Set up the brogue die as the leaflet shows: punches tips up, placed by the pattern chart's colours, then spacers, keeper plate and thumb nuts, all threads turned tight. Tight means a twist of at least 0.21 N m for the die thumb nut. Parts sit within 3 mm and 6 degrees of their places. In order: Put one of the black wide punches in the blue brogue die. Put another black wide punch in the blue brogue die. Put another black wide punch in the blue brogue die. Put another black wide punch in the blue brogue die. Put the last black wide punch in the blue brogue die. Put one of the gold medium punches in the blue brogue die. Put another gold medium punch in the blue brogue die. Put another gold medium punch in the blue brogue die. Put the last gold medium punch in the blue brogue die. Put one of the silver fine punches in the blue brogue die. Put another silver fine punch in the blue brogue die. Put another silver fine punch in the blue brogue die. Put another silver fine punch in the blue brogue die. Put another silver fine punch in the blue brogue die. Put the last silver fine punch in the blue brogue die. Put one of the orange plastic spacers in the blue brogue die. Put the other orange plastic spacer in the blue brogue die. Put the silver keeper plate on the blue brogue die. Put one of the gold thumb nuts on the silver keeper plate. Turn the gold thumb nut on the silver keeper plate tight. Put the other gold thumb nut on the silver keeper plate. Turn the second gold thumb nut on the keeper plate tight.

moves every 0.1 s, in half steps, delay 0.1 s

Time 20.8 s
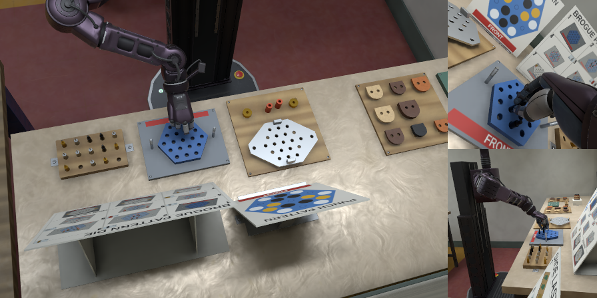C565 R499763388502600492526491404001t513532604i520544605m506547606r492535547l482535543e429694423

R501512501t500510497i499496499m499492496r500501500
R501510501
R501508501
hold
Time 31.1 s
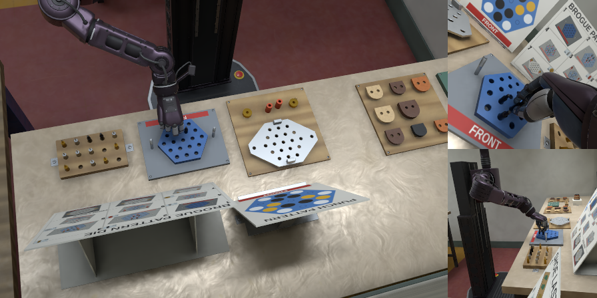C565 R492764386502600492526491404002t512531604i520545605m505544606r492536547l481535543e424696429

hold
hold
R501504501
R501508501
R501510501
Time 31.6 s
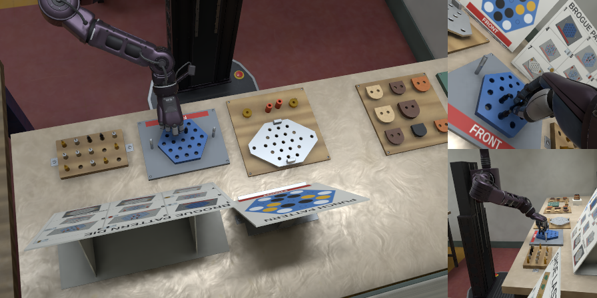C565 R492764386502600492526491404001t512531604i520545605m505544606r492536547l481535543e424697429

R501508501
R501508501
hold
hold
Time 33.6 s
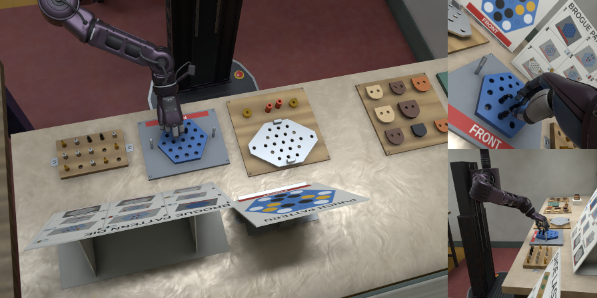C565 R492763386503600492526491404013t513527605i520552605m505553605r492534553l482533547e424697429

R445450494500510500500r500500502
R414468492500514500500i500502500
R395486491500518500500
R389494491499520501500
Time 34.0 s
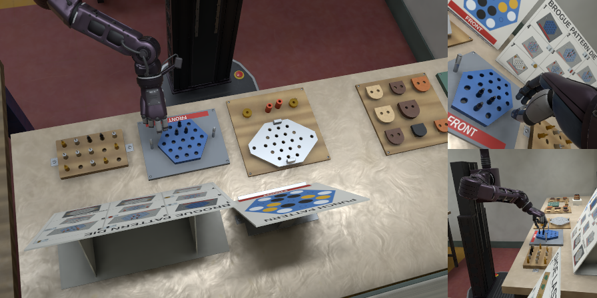C565 R479754385502600491519491402018t512524605i520555605m505554605r492534555l482533550e417693439

R389500491499522501500
R389500488500522500500
R394502489500522500500
R401508491500522500500e487498548
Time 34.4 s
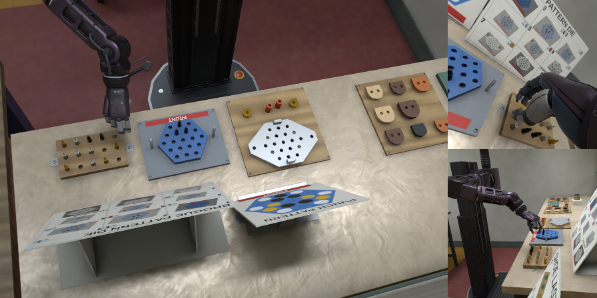C565 R457754383501600491504491400018t512524605i520555605m505554605r492534556l482533550e410691453

R421526493501520501500e495502528
R445542494500516503500e500504503
R472552498499512501500e505504486
R490552499499510501500e507506481
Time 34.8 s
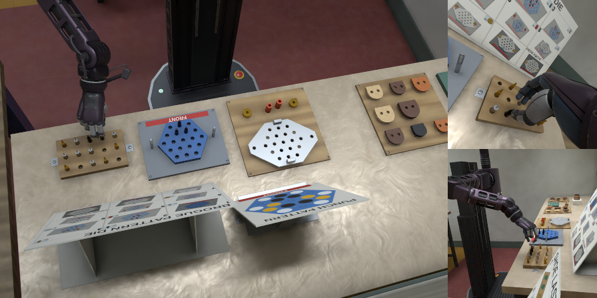C565 R442760381499600491491491401018t512524605i520555605m505555605r492534556l482533550e408691459

R500544500
R503530500500502500500
R504516501
hold
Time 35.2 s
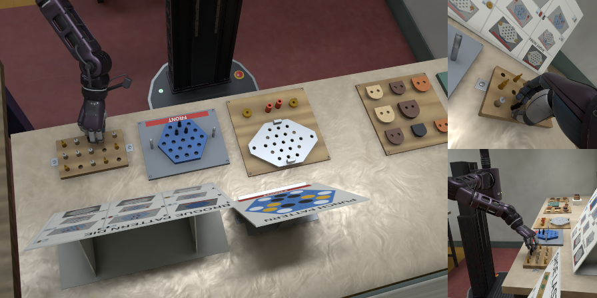C565 R441768381499600491488491401018t512524605i520555605m505555605r492534556l482533550e409692455

R501500501
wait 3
Rt500506500i500495500m500495500
hold
Ri500495500m500495500
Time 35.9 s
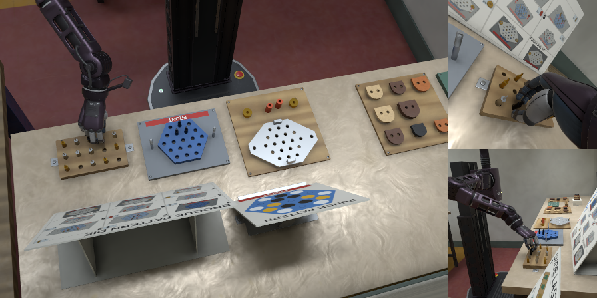C565 R441768381499600491488491401017t512525605i520554605m505554605r492534556l482533550e409692455

Rt500505500i500494500m500495500
Rt500505500i500494500m500495500
Rt500505500i500494500m500495500
Rt500502499i500498499m500499499
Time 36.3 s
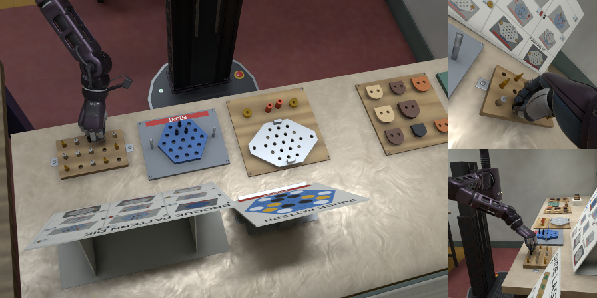C565 R441768381499600491488491401004t512531605i520548606m505548606r492534556l482533550e409692455

Rt501507497i499497498m500497498r500500499
Rt501512495i498495497m500496497r500500497l501500498
Rt502513495m500495497
R503496500i499494498m500494497
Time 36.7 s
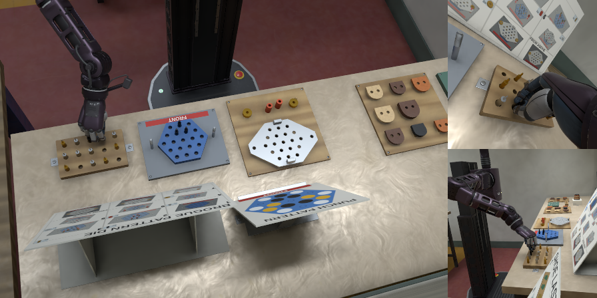C565 R441768381499600491488491401002t513532604i520546605m505547605r492534555l482533549e409692455

R503486500t501511496r500500498l500500498
R503470500r500500498
R501446501500498500500r500500498l500500498
R506430500500496500500
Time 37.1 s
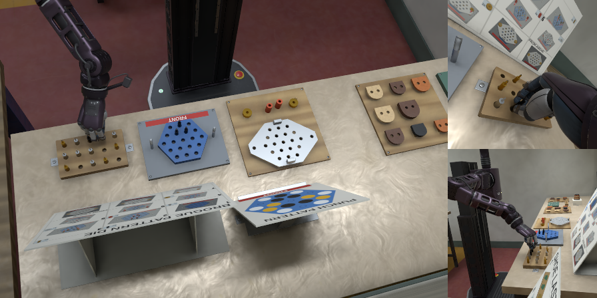C565 R441766381499600491488491401001t513533604i521546605m505547605r492534552l482533547e409692456

R531426499500492500500r500500498l500501498
R562434496500490500500
R590458493501486501500
R609482491501484501500r500501498l500501498
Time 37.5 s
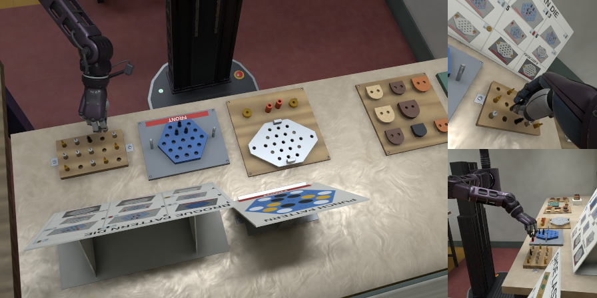C565 R447752381500600491493491401001t513533604i521546605m505546605r492534550l482534545e408690459

R616498492500480500500
R617500494499480499500
R616500492500480500500
R616500492500480500500r499501499e549502414
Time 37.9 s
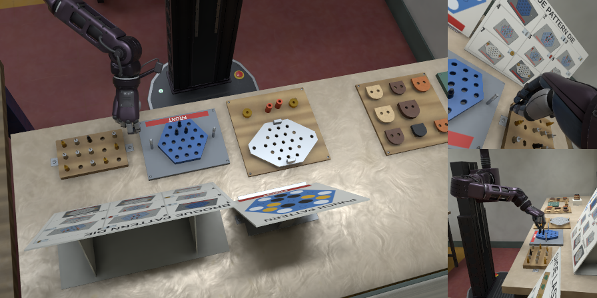C565 R469750379500600491505491401001t513533604i521546605m505546605r492534548l482535543e413691445

R613500492500480500500e554498418
R607502495500482500500e555498425
R593514495500484500500
R575528497500486500500
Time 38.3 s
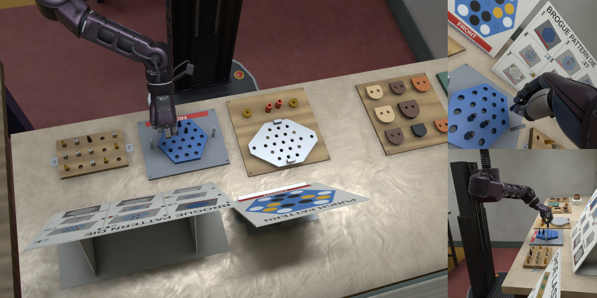C565 R491750378501600491519491402001t513533604i521546605m505546605r491535547l482535543e424692428

R547540498499490499500
R521546501499494499500
R507542501
R503530503500498500500
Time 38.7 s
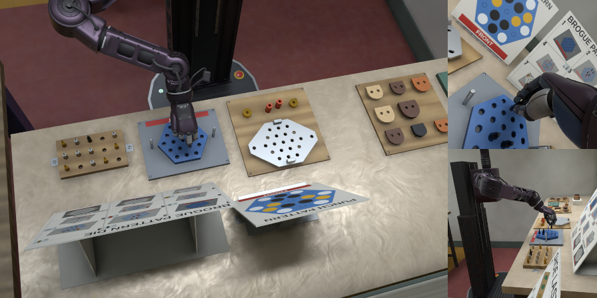C565 R501757377502600491526491404001t513533604i521546605m505546605r491535547l482535543e432695421

R501516501i498493498r500501500
hold
hold
hold
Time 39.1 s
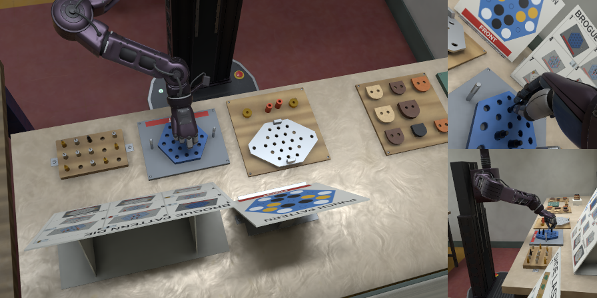C565 R502762377502600491526491404001t513533604i520546606m505546605r491536547l482535543e432697420

R501500501
R501506501
R501510501
R501512501
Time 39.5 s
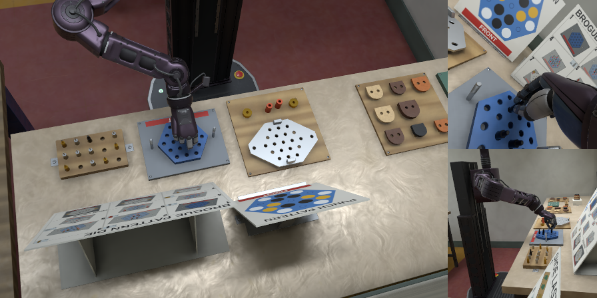C565 R502763377502600491526491404001t513533604i520546606m505546605r491536547l482535543e432698420

R501510501
R501510501
R501510501
R501512501
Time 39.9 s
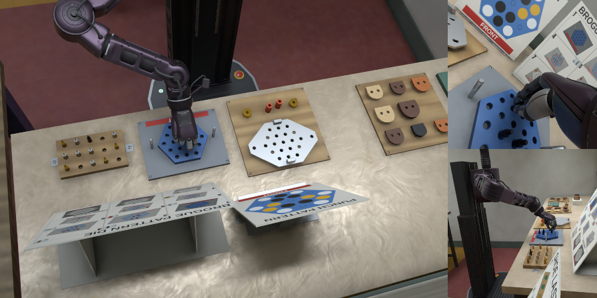C565 R502765377502600491526491404001t513533604i520546606m505546605r491536547l482535543e433699420

R501510501
hold
hold
hold
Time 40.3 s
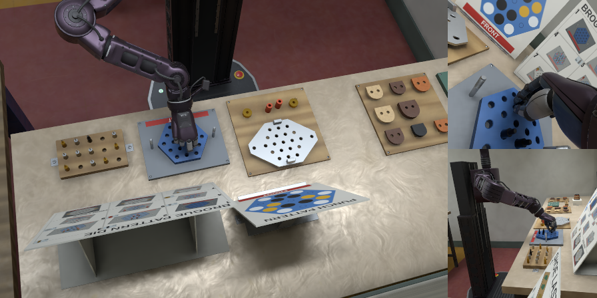C565 R502766377502600491526491404001t513533604i520546606m505546605r491536547l482535543e433700420

hold
hold
R500500503
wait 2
Rt502510497i498493497m500495498
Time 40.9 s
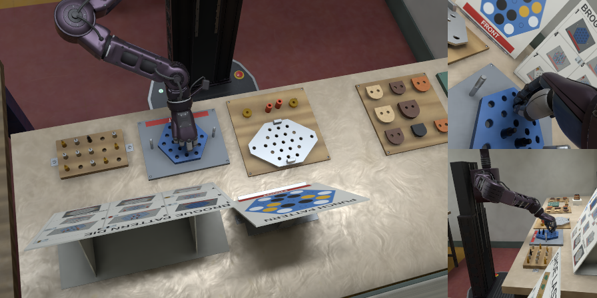C565 R501766377502600491526491404001t513533604i520546606m505546605r491536547l482535543e433700420

hold
hold
Rt501506498i499497499m500498499
Rt499500500i500500501m499500500
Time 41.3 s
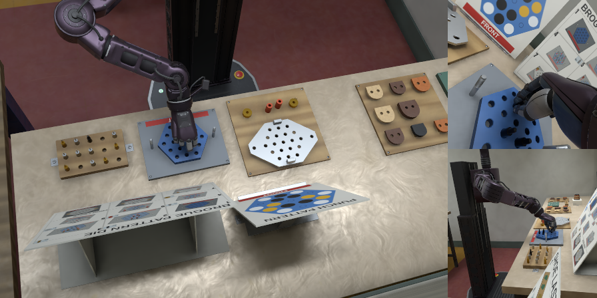C565 R501766377502600491526491404001t513532604i520546605m506546605r491536547l482535543e433700420

Rt500498500i500502500m500502500
Rt500496500i500504500m500504500
Rt500496500i500506500m500505500
Ri500504500
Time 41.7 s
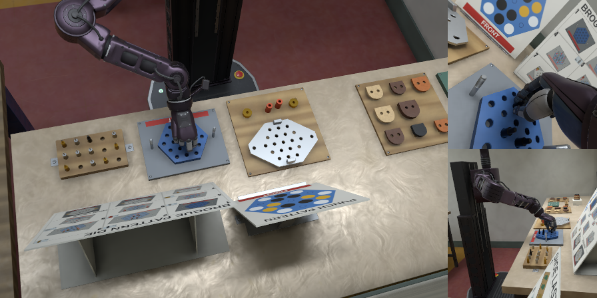C565 R501766377502600491526491404006t513530604i520548606m505548605r491536547l482535543e433700420

Ri500503500m500502500r500500501l500500501
Ri500501499r500498503l500498504
R501492501r500498505l500499503
R501478501r500499503l501498503
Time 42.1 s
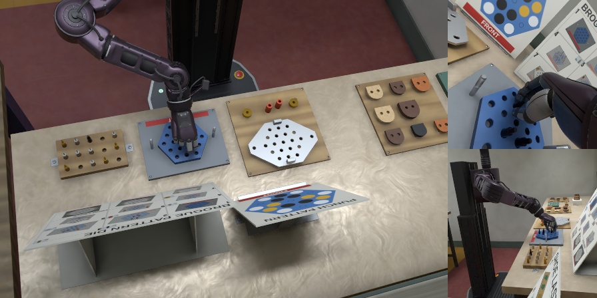C565 R501767377502600491526491404012t513527605i520552606m505552605r491535548l482534544e433700420

R493458502500502500500r500500502l501500504e489472506
R482440502t500499500r500500502e475466517
R455442504500506500500t500497500i499502500m500503500e460470536
R419460503500510500500r500500502
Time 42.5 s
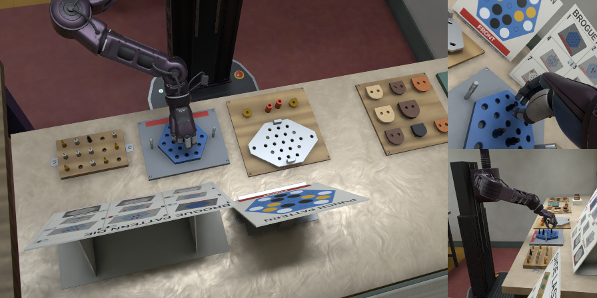C565 R500759377502600491526491404013t513527605i520553605m505552605r492534552l482533548e431695422

R394480503500512500500r500500502
R384494505500514500500i500501500
R384498505500518500500l500499501
R384500505500520500500r500500501
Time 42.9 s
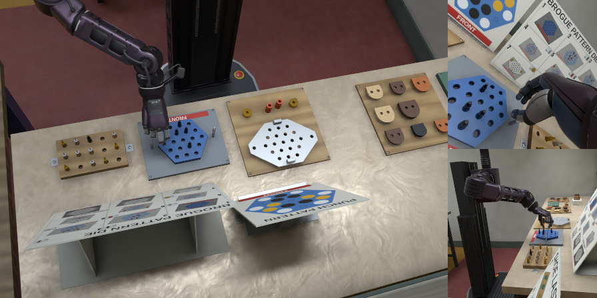C565 R481754378502600491518491402018t513524605i520555605m505555605r492534554l482533549e419692436

R381500505500520500500
R381500505500520500500
R383500504501520501500
R385500504500520503500
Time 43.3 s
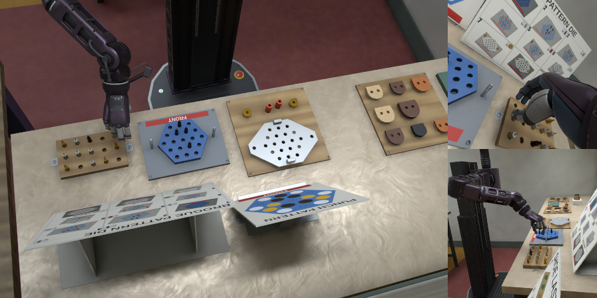C565 R457754378501600491504491401018t513524605i520555605m505555605r492534555l482532550e410691452

R400512503499518501500e490498548
R419530503499516501500e495502528
R448548502500510500500e500506506
R476554502500508500500
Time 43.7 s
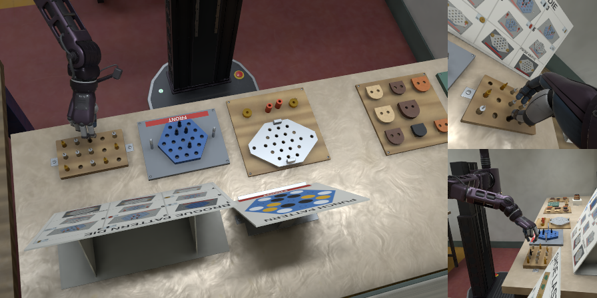C565 R436757379500600491492491401018t513524605i520555605m505555605r492534555l482532550e408690461

R494550500
R503540500
R503526500
hold
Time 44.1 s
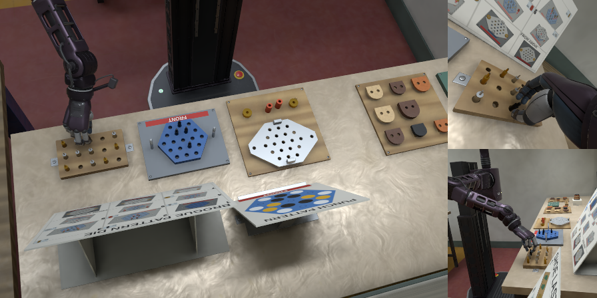C565 R433767379499600491488491401018t513524605i520555605m505555605r492534555l482532550e408691458

R501502501
hold
hold
Rt500505500i500495500m500495500
hold
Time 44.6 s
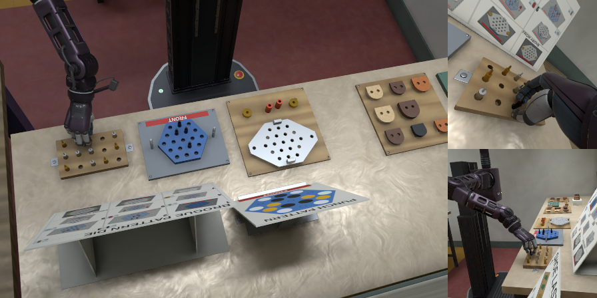C565 R433768379499600491489491401018t513524605i520555605m505555605r492534555l482532550e409692457

Rt500505500i500495500m500495500
Rt500505500i500495500m500495500
Rt500505500i500495500m500495500
Rt500505500i500495500m500495500
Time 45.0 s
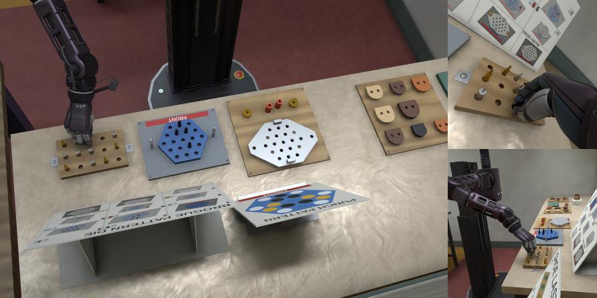C565 R433768379499600491489491401006t513530605i520549606m505548605r492534555l482532550e409692457

Rt500500499i500499500
Rt500506498i499497499m500498499l500501499
Rt501511496i499495498m500497497r500500498l500500498
Rt501513496m500496497l501500498
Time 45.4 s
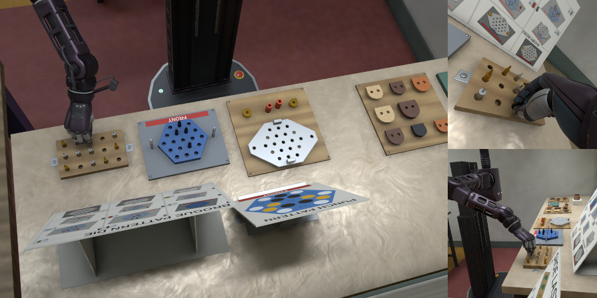C565 R433768379499600491488491401003t513531605i520547606m505546606r492534555l482533550e409692457

R503492500t501509497m500497498r500500497l501500498
R503478500l501501498
R503456500r500500498l501500498
R501436501501498501500r500500498l500500498
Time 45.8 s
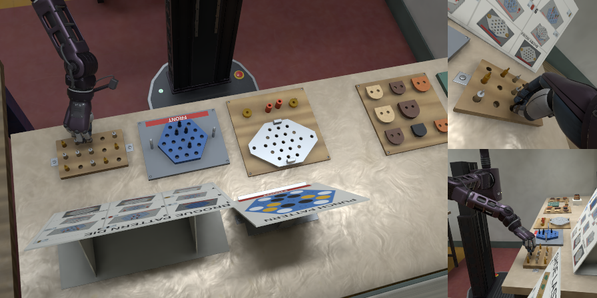C565 R433766379499600491488491401002t513532604i521547606m506546605r492534552l483533547e408691458

R520426500501494501500
R549428498500490500500r500500498l500500498
R581446494500486500500
R603474494500484500500t501509497i498494497m499496498r500500498l500501498
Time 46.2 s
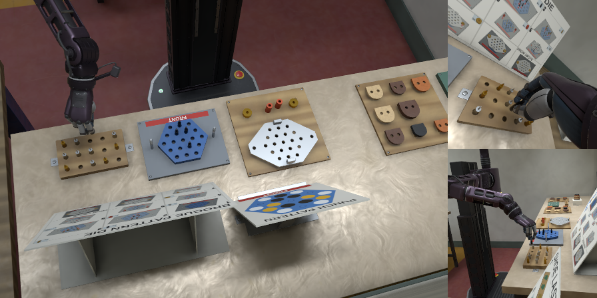C565 R439752379499600491493491401002t513532604i521547606m506546605r492534550l482533545e407690462

R616492492500482500500t501510496r500501498
R619500492500482500500t501511496i498493497m499495498
R619500492500480500500l500501499
R617500494500480500500t502511496r500501499
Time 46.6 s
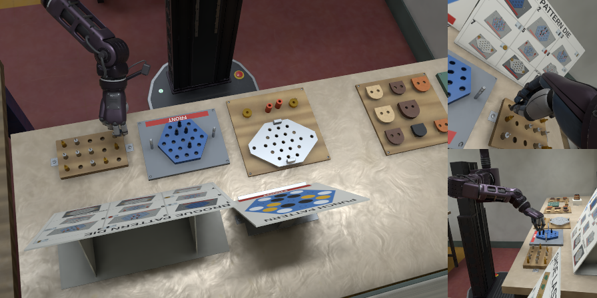C565 R461750377500600491505491401001t513533604i520547605m505546605r492535548l482534544e411691451

R617500494500480500500e541504420
R612500494500482500500e548502421
R602506495500482500500e550502428
R589520497501484499500i498492497m501499500r499501499e547510440
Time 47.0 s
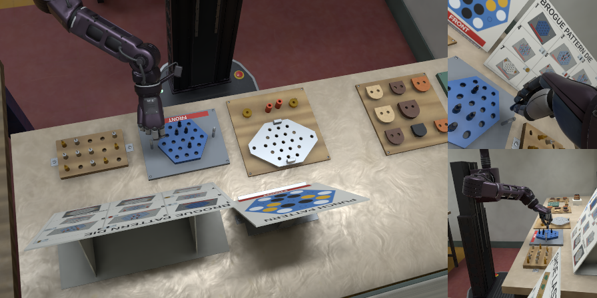C565 R484750376501600491519491402000t513534604i520548605m504544604r492535547l482535543e419692435

R564534497499488499500e542514454
R537546499499492499500
R514546503
R503538503
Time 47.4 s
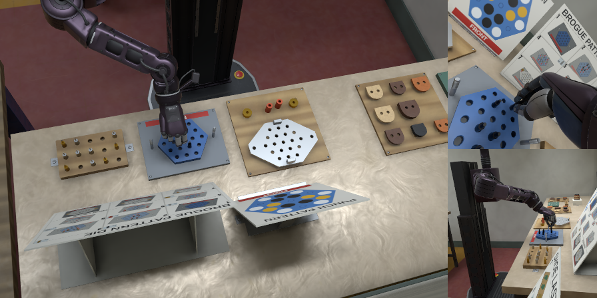C565 R495758375502600491526491404000t513534604i520548605m505544604r491536547l482535543e427694425

R501524501
R501510501
hold
Rt500509497
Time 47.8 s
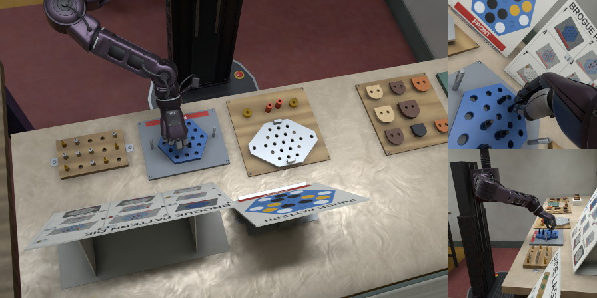C565 R495762375503600491526491404000t513534604i520548605m505544604r491536547l482535543e428696424

hold
hold
R501504501
R501508501
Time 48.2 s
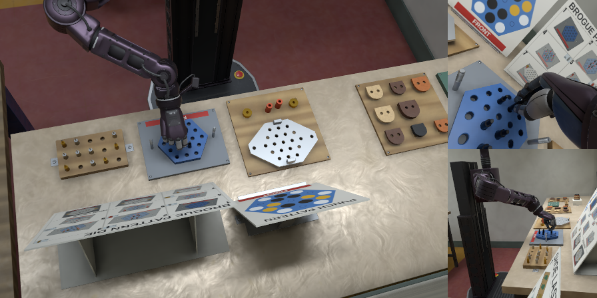C565 R495762375503600491526491404000t513534604i520548605m505544605r491536547l482535543e428696425

R501510501
R501510501
R503512503
R503512503
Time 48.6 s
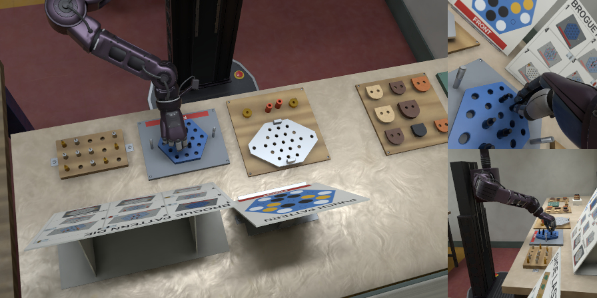C565 R495764375502600491526491404000t513534604i520548605m505544604r491536547l482535543e428697424

R503510500
R503510500t500506498i498493498m500501500
hold
Ri498492497
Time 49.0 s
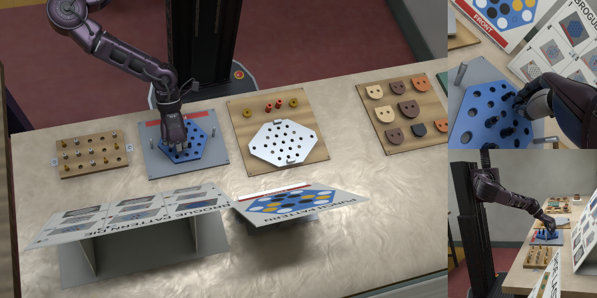C565 R495766375502600491526491404000t513533604i520548606m505544604r491536547l482535543e429698424

hold
hold
Rt500503499i499496499
Rt500501500i500501500
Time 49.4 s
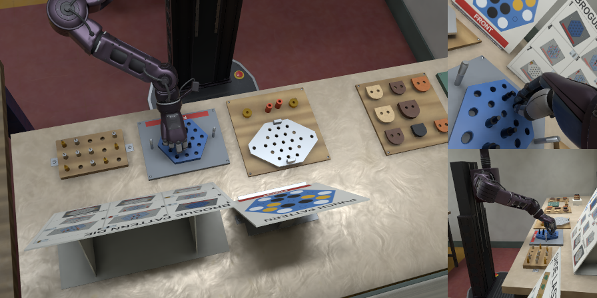C565 R495766375503600491526491404000t513533604i520548606m505544604r491536547l482535543e429699424

Rt500498500i500503500m500502500
R501500501t500496500i500504500m500505500
Rt500496500i500504500m500505500
hold
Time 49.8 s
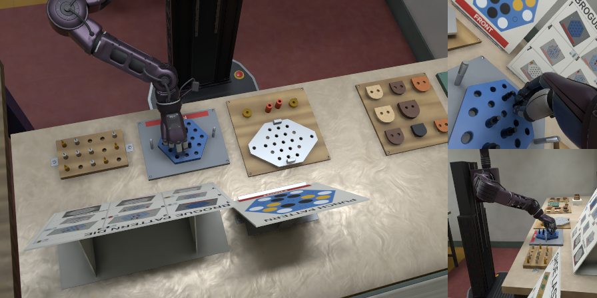C565 R495766375503600491526491404006t513531604i520551606m505547604r491536547l482535543e429699424

Rm500502500
Rt500499500m500502501r500499504l500500502
R501492501t500498500i499499500m500502501r500499503l500499503
R501478501m500502501r500498506l501498505
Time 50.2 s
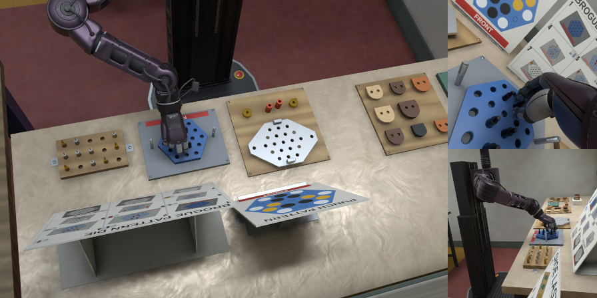C565 R495767375503600491526491404011t513528604i521553606m505550605r491535549l482535544e429699424

R497460500r500500503l500499503
R487444499501504501500r500500503l500500503
R463442492501508501500t500497500i500502499m500503500r500500502l500500501
R432458484500512500500l501499502
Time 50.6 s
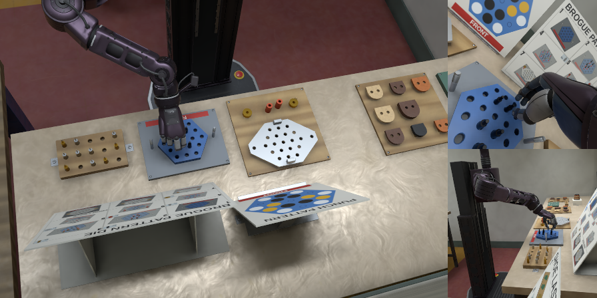C565 R493758375502600491525491403013t513527604i520552606m505552605r491535553l481533548e427696425

R406478479500516500500m500503500l501500501
R395492477500518500500r500500501l501500501
R392498477500520500500r500500501l500500501
R391500475500524500500
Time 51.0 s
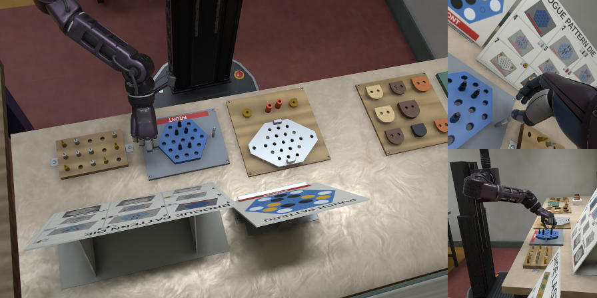C565 R474754370501600491514491401018t513524604i520554605m505555605r491534554l482533549e419693435

R393500475499524501500
R398502476499522501500
R413516480499520501500
R435534487500518500500
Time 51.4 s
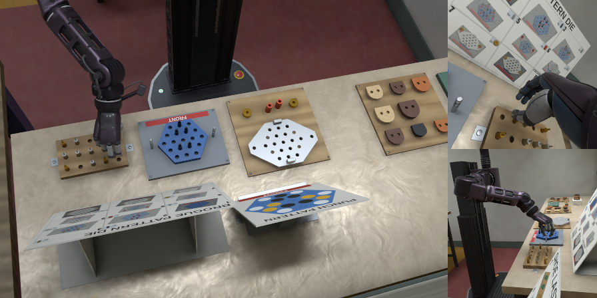C565 R453755365500600491498491400018t513524604i520554605m505555605r491534555l482533550e414692443

R460548492500516500500
R484552496500510500500
R496548499499506501500
R501538501
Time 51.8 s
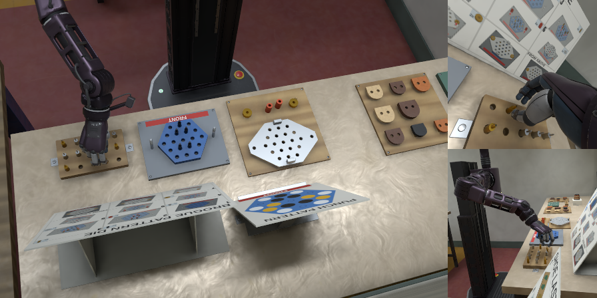C565 R446764364500600491489491401018t513524604i520554605m505555605r491534555l482533550e415693443

R501522501
R501508501
hold
hold
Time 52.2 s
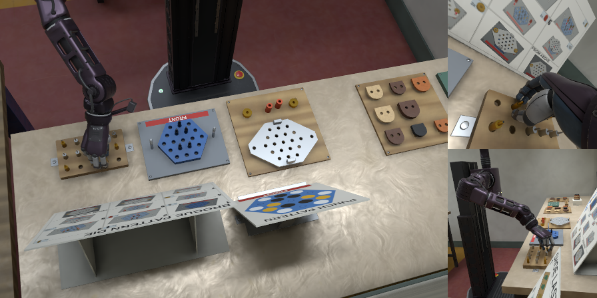C565 R446768364499600491489491401018t513524604i520554605m505555605r491534555l482533550e416695441

hold
hold
R503498500
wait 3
Rt500504500i500496500m500495500
hold
Rt500504500m500495500
Rt500504500i500496500m500495500
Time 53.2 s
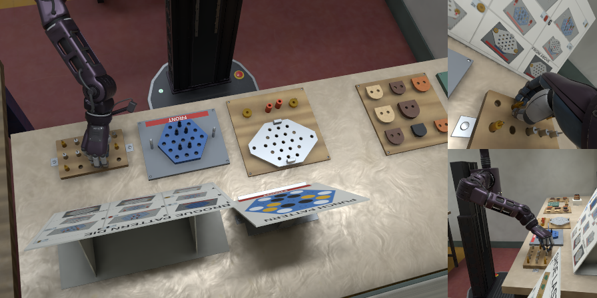C565 R446768364499600491489491401011t513527604i520551605m505551605r491534555l482533550e416695441

Ri500496500m500495500
Rt500504500i500496500m500495500
Rt500504500i500496500m500495500
Rt500501500i500499500m500499500
